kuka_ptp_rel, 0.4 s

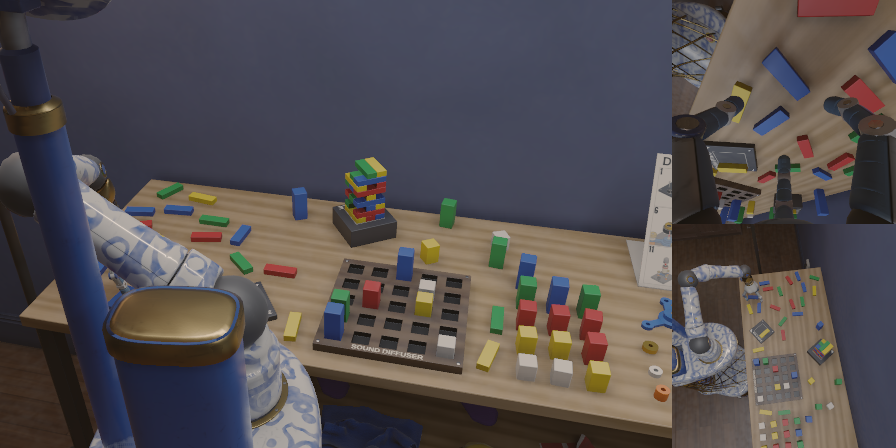R joints -85 55 -59 98 42 57 12, 424 302 68, 9 -17 -98, 100 2 9, 100, tips 0 -58 147, 50 29 147, -50 29 147. Torso joints 524. Base. Camera -674 -199 915, 84 5 -54, 6 -100 0

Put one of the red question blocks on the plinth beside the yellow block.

PTP_REL {A1 6.13, A2 3.72, A3 7.16, A4 -13.25, A5 5.19, A6 4.61, A7 3.04}
GRIP(100.2)
